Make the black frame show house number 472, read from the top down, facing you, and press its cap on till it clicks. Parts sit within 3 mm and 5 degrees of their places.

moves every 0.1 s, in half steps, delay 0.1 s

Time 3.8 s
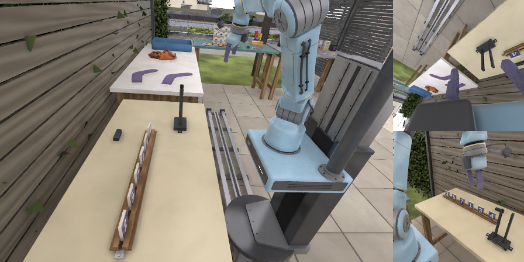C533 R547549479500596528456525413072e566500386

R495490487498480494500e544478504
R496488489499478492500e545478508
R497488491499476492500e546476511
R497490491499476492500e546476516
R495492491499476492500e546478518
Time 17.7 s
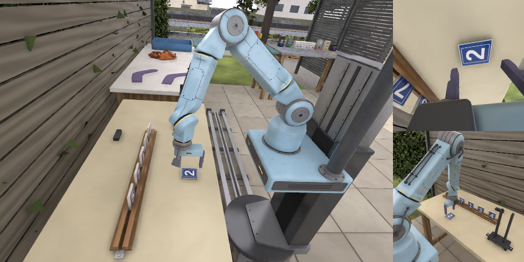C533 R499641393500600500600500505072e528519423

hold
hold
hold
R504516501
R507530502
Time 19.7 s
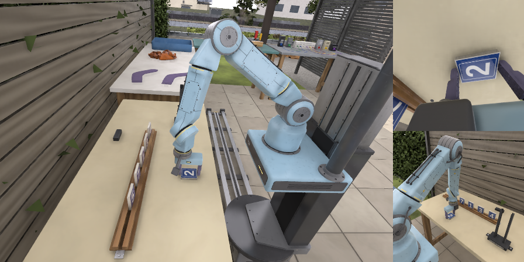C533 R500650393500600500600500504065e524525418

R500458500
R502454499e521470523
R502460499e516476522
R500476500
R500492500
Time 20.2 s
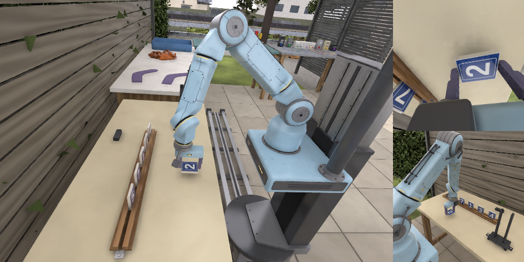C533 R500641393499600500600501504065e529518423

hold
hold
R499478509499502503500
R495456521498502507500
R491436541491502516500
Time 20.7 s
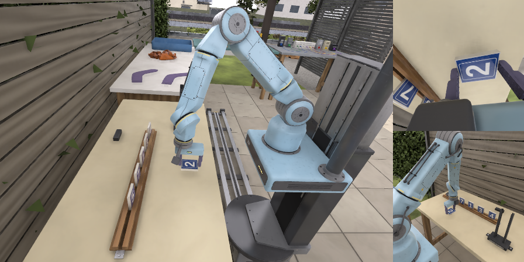C533 R499634396495600499600505503065e532514425

R484430557486504526500
R483426572481504536500
R481426574480504541500
R481428579481504543500
R481430581480506547500
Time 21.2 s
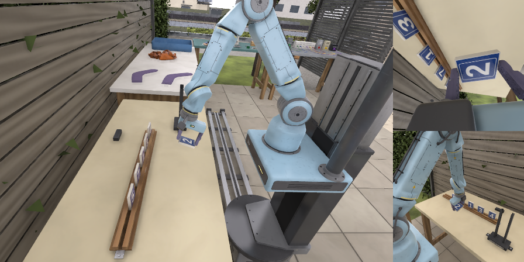C533 R495616413465592483593535496065e551498437

R485430584482506553500
R485430584487506553500e549476519
R484430588492506556500e538486529
R487432589497506558500e526494533
R490432588501508559500
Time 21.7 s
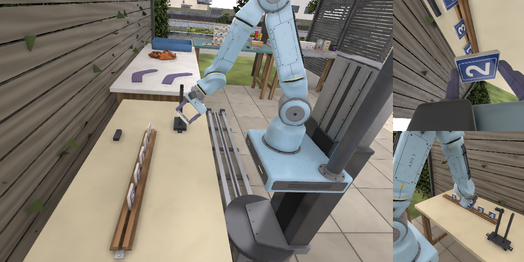C533 R490597437423560477564576485065e564492443

R493432589505508557500
R495434591511508556500
R496434592514510552500
R501436593517510549500
R505440594520510544500
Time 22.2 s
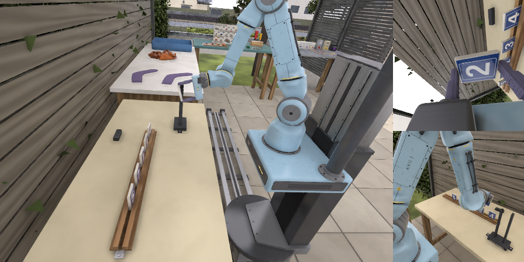C533 R489578464401513490514599492065e566494455

R508446595518510534500
R510452596514508523500
R511474587508504510500
R511496574e500512530
R504514547
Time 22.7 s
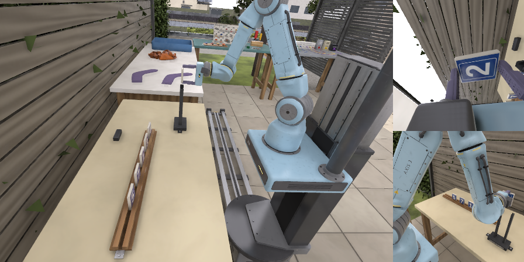C533 R492570487400499495499600500065e569496465

R496524520
R494518506
R498506501
hold
R500500500
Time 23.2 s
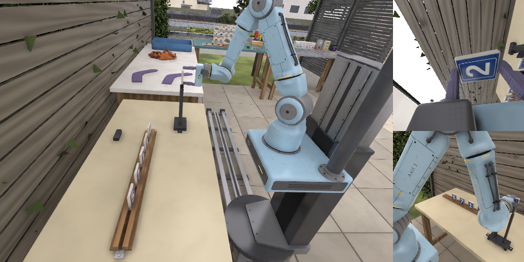C533 R491573489400499495499600500065e566499468

R500502500501500502500
R499506496
R498512494498500501500
R499514492498498501500
R500516494498498501500
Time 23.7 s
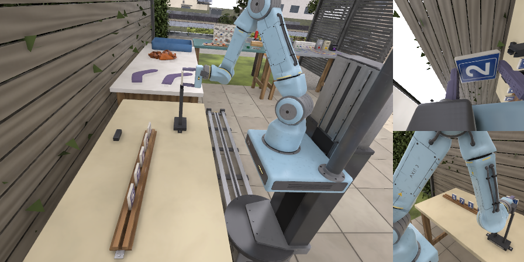C533 R491576488400498494498600499065e565500470

R499520496
R499524496
R499530498
R500538500
R496554501
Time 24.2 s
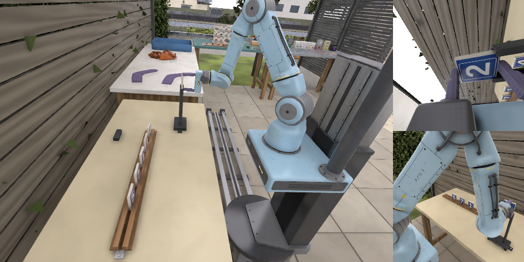C533 R491583487400498494498600499065e561505475

R499564503
R498566501e463554540
R498568501e464558538
R498568501e467560539
R498570501e470564540
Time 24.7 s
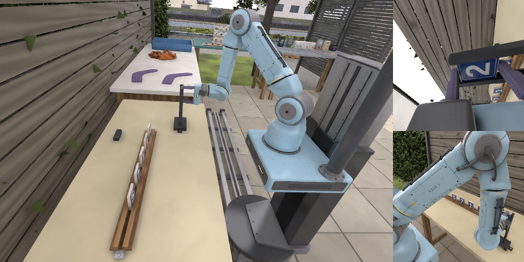C533 R491603487400498494498600499065e551521486

R498570501e473564537
R498570501
R496568501
R496566501
R496558501
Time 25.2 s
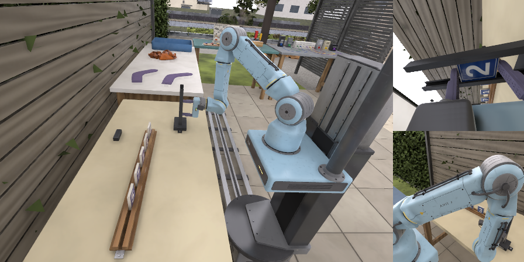C533 R491620487400499494499600499065e545539496

R496544501
R497522503e489524506
hold
hold
hold
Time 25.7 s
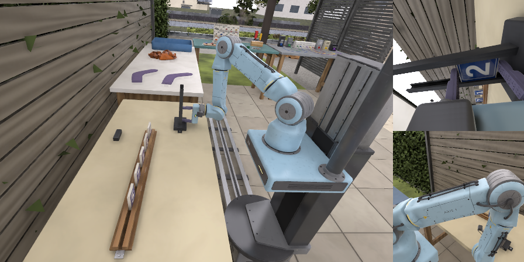C533 R491625487400499494499600499065e543545498

R500500500500500500500
hold
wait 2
R501500502500500500510
R500500500500500500504
R500500500
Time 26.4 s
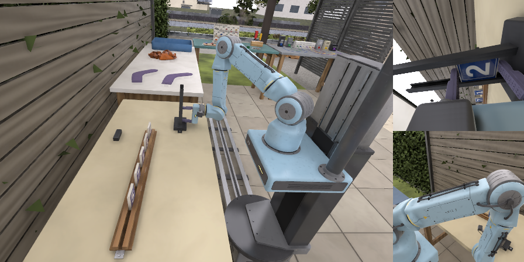C533 R491625487400499494499600499069e543544498

R513500502
R530500502500500500504
R537494491502498499500
R533482472503496497500
R514480442508486487500e480456454
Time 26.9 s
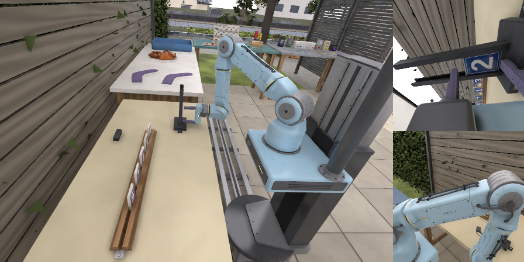C533 R497624486400499493499600500072e546542499

R493488413515476476500e449440410
R478496393525468468500e442432382
R476498390532462465500e463424382
R478500395536462464500e486424393
R480504401541464465500e497428395
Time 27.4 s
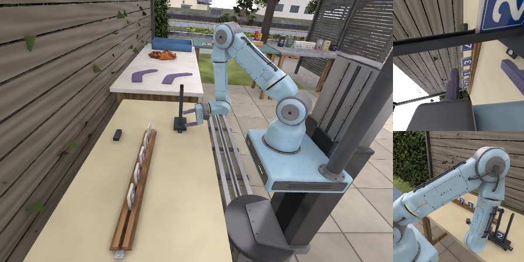C533 R495622461409528470522595524072e536524471

R480504405545464470500e503436393
R480504405548464473500e510442395
R479504410550468478500e511452390
R479504410554470484500e511460392
R478504412553472488500e514470406
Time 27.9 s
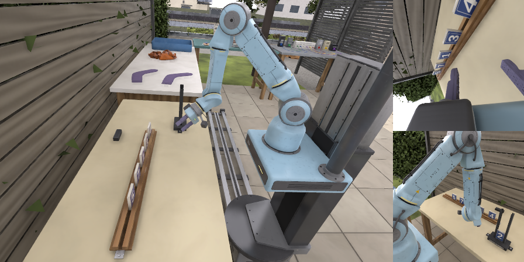C533 R489623435431564465526567570072e538510442

R477502410553474494500e511478405
R475502405553476501500e508490396
R474502401551478506500e505498386
R472502400546480510500e507508379
R472504400539484514500e506518384
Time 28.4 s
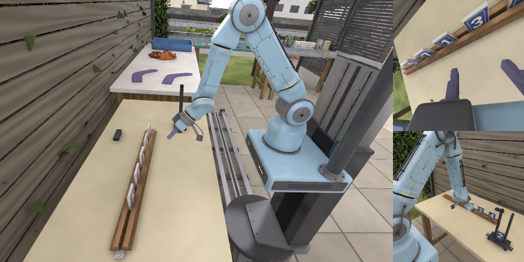C533 R482624407437576487504520598072e540507413

R470504400533488516500e509524391
R468504403524492513500e513528396
R468506403516494509500e518532399
R470508407508498506500
R469512416
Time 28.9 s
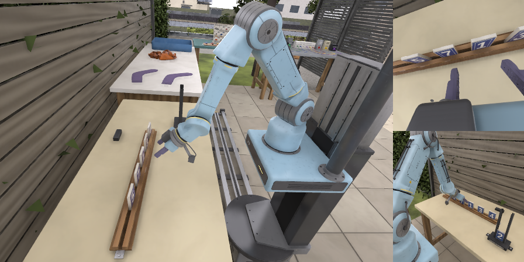C533 R475625383430571497495500600072e544515386

R473514440
R478514461
R486508484
hold
hold
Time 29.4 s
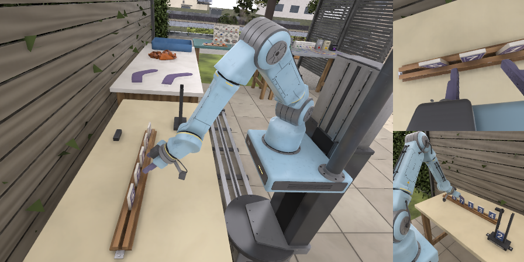C533 R469628371429571497496500600072e544521378

R500500500
R498502501500498500494
R490512501
R482524504500498500500
R475532502
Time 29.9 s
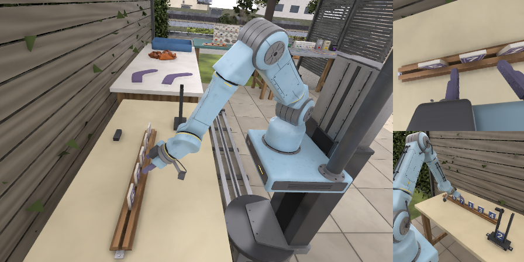C533 R467630372429571497495500600066e541523378

R472534505
R478528503
R484518503
R492508503
R496504501
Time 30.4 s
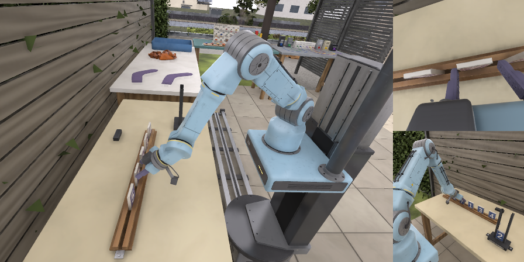C533 R462637373429571496494500600066e536529379

hold
R500500500500500500481
hold
hold
hold
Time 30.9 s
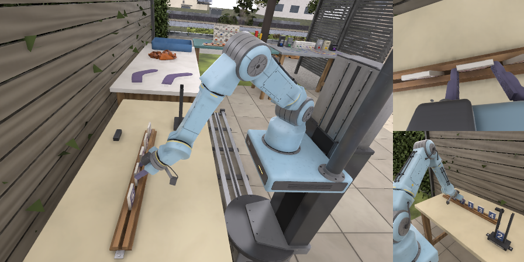C533 R462637373429571496494500600056e536529379

hold
hold
R500496500500500500490
R500476500
R500452500
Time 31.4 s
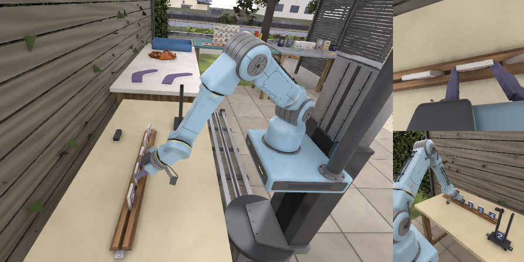C533 R461636373429571496494500600055e537528379

R502446499
R502456499
R500474500
hold
hold
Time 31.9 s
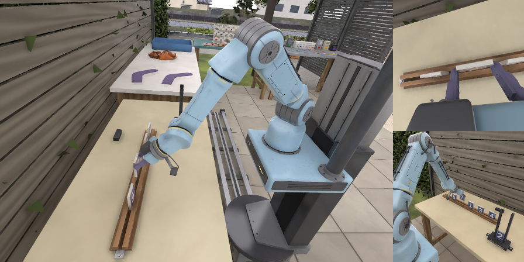C533 R462626373429571496494500600055e542521381

hold
R520492508500500494500
R541486520501500485500
R557490544503500465500
R566502562504500446500
R560510568504500437500
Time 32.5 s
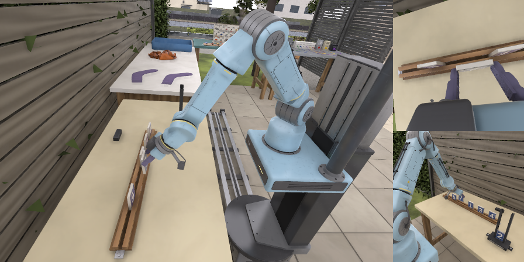C533 R473625381449586498495499600055e545513388

R552514564503500435500
R546518558502500438500e463506557
R544518559502500438500e453516561
R542520560504500437500e449530549
R541522558503500435500
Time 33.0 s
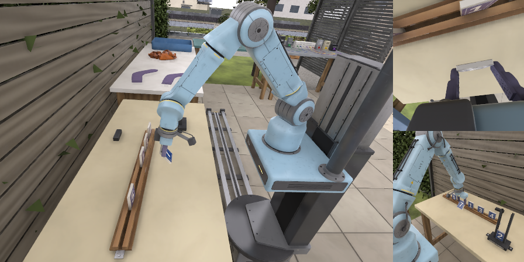C533 R485629396499600500495500600055e535515403

R542522560502500434500
R543528568502500432500
R547536575503502429500e429588550
R545544575502502438500e434590548
R537552570502500457500
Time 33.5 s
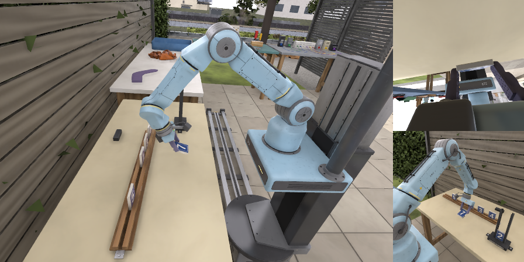C533 R498638416562578503496499600055e518534415

R525550548500500477500
R514544529501500491500
R505534515
R502526506
R501518504
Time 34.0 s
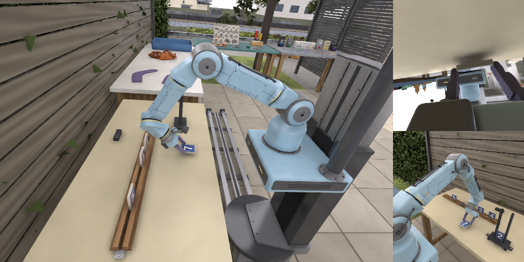C533 R502648424570571504496499600055e513545418

hold
R500502500500500500500
hold
hold
R500502500500500500517
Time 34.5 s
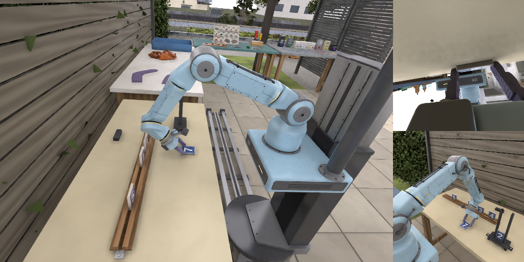C533 R502649424570571504496499600055e512546419

hold
hold
hold
hold
hold
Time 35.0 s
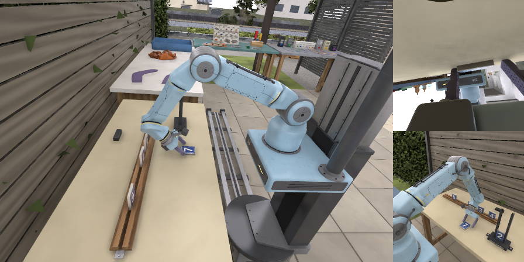C533 R502650424571571504496499600072e512546419

R501490497499502503500
R500474494499504503500
R497468492501518510500
R495476493503540520500
R495482498503556527500
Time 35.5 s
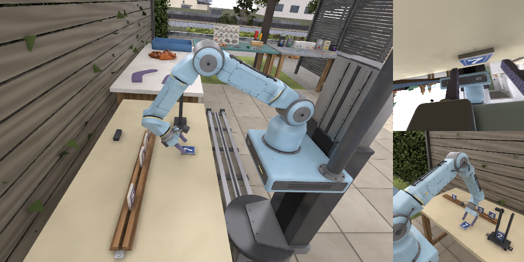C533 R501644422564577494511499599072e515538421

R492484501507564532500
R490486501513566531500
R489486504517568530500
R488488508518568528500
R489490512521568524500
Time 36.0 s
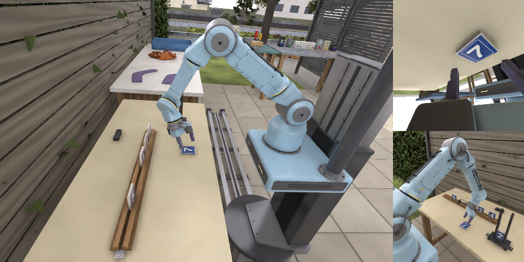C533 R499641424524594475573499569072e525523424

R492490513526570521500
R493490515529570517500
R491492518530564513500
R493494522529560509500
R495502521523550505500
